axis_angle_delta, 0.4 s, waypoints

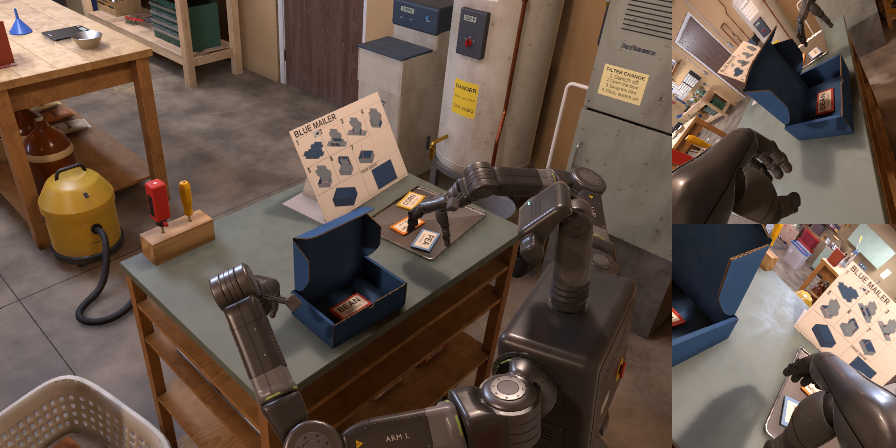R 464 -284 971, 2 1 -100, 100 0 2, 94, tips 15 -7 124, 21 102 125, 4 101 126, -13 102 122, -28 101 104. L 566 245 1008, 9 -8 -99, -35 93 -11, 24, tips 15 -27 125, 21 -66 126, 4 -66 126, -13 -67 122, -28 -69 109. Base. Camera -87 936 1874, 48 -68 -55, -81 -58 2

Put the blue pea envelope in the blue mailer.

right position: 4.5 -7.8 -2.4; rotation: -0.05 -0.06 1.00 7.7; gripper: 9.4; thumb: 0.0 0.0 0.0; middle: 0.0 0.0 0.0; ring: 0.0 0.0 0.0; little: 0.0 0.0 0.0
left position: 0.0 0.0 0.0; rotation: 0.77 -0.09 0.63 0.2; gripper: 2.4; thumb: 0.0 0.0 0.0; middle: 0.0 0.0 -0.1; little: 0.0 0.0 0.0
base: 0.0 0.0 0.0
